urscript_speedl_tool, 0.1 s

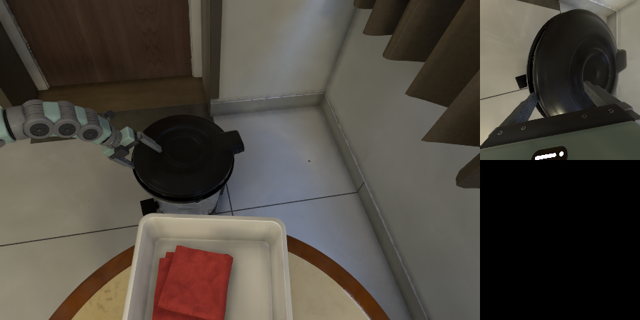R -259 1033 698, 50 85 16, 81 -52 26, 110. Base. Camera 1452, 6 83 56, 100 -7 0

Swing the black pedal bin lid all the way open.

speedl(in_tool([-0.002, 0.039, -0.053, 0.00, 0.00, 0.00]), a=5)
rq_move(0)
set_base([0.000, 0.000, 0.00])
